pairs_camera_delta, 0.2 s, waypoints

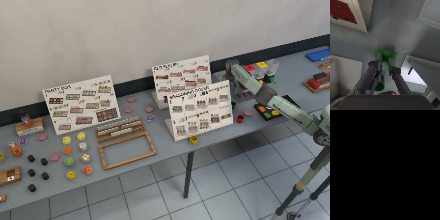R 438 -122 1877, 0 69 73, 81 -42 40, 14. Base. Camera 2107, 0 -69 -72

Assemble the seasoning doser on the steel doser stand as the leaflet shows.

position x=+2 y=-28 z=-31 rotation rx=+0.4 ry=+1.9 rz=+2.4 grip=-3 | base forward=+0 left=+0 turn_left=+0.0
